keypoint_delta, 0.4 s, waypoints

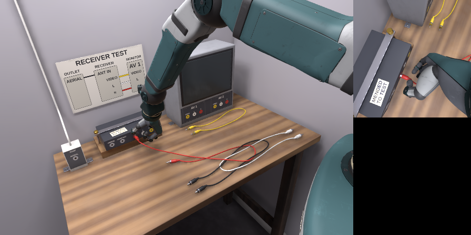R -183 511 722, -76 64 7, 63 71 32, 11, tips 17 28 107, 18 66 108, 6 43 74. Camera 568, -4 52 86, 100 8 0

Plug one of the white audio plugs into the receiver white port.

R578472490503506482507508494t500500500i499501499m500500500
